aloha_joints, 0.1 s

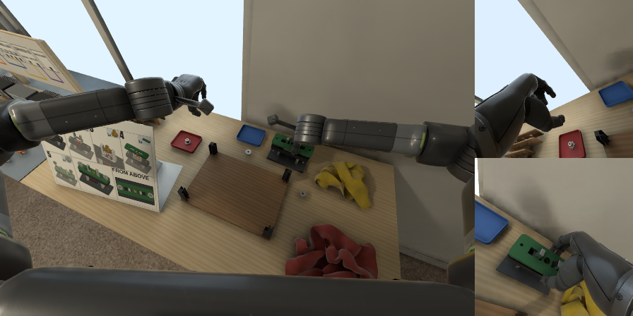R joints 79 42 -101 108 36 -81 102, 495 -198 95, 3 -1 -100, 91 -42 3, 48, tips 16 14 124, 24 77 125, 6 77 126, -10 43 56, -22 42 51. L joints 82 50 -86 122 30 -65 71, 515 130 253, 36 -6 -93, -91 21 -36, 26, tips 15 -18 125, 15 -75 126, 6 -43 74, -10 -40 66, -21 -39 60. Torso joints 345. Base. Head 2 55. Camera 69 2 625, 56 2 -83, 4 -100 0
[1.435, 0.865, -1.495, 2.121, 0.527, -1.138, 1.237, 0.27, 0.015, -0.018, 0.125, 0.015, -0.075, 0.126, 0.006, -0.043, 0.074, -0.010, -0.040, 0.066, -0.021, -0.039, 0.060, 1.376, 0.737, -1.762, 1.886, 0.626, -1.406, 1.783, 0.50, 0.016, 0.014, 0.124, 0.024, 0.077, 0.125, 0.006, 0.077, 0.126, -0.010, 0.043, 0.056, -0.022, 0.042, 0.051, 0.345, 0.000, 0.000, 0.000, 0.036, 0.961]

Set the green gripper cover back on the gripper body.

[1.435, 0.865, -1.495, 2.120, 0.527, -1.138, 1.237, 0.27, 0.015, -0.018, 0.125, 0.015, -0.075, 0.126, 0.006, -0.043, 0.073, -0.010, -0.040, 0.065, -0.021, -0.039, 0.060, 1.373, 0.737, -1.763, 1.884, 0.622, -1.403, 1.784, 0.34, 0.016, 0.029, 0.122, 0.023, 0.070, 0.124, 0.006, 0.069, 0.123, -0.010, 0.043, 0.056, -0.022, 0.042, 0.051, 0.345, 0.000, 0.000, 0.000, 0.036, 0.961]
